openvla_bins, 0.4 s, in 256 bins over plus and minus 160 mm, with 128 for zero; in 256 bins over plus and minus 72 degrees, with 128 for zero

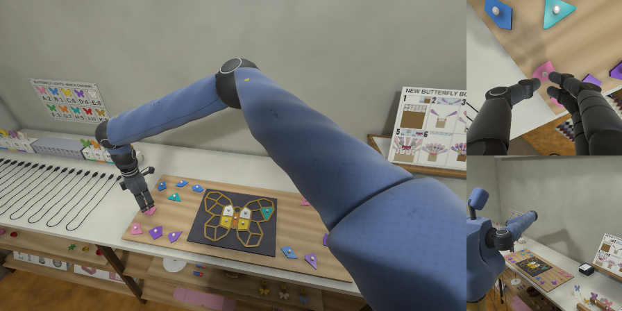R -377 202 893, 0 78 63, 68 46 -57, 12, tips 0 -18 176, 15 17 178, -15 16 178. Head -17 38. Camera 786, 0 -78 -62

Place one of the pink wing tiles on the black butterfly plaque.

128 135 134 128 128 128 20 128 128 128 128 128 128 128 128 128 128 128
